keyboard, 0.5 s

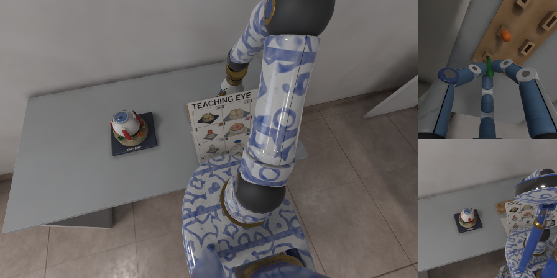R 91 685 516, -1 100 8, -25 -8 97, 11, tips 0 -10 147, 13 7 148, -13 7 148. Base. Head -15 64. Camera 762, 0 90 44, 100 0 0

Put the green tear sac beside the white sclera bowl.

> a92 r59 s12 e8 x2
